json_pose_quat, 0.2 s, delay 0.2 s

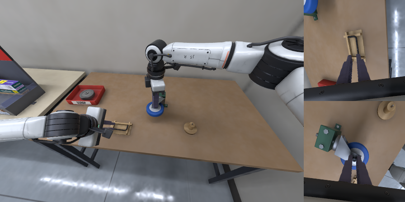R 508 -17 126, 0 0 -100, -99 -15 0, 12. L 411 196 72, 49 -7 -87, -86 12 -50, 14. Base. Head 0 46. Camera 150 0 519, 69 0 -72, 0 -100 0
{"right": {"position": [0.508, -0.017, 0.126], "rotation": [0.001, 0.759, -0.651, 0.000], "gripper": 0.012}, "left": {"position": [0.411, 0.196, 0.072], "rotation": [0.169, -0.636, 0.727, -0.195], "gripper": 0.014}, "base": [0.000, 0.000, 0.000], "head": [-0.001, 0.804]}

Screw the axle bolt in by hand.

{"right": {"rotation": [0.001, 0.407, -0.914, -0.001], "gripper": 0.007}, "head": [0.000, 0.804]}
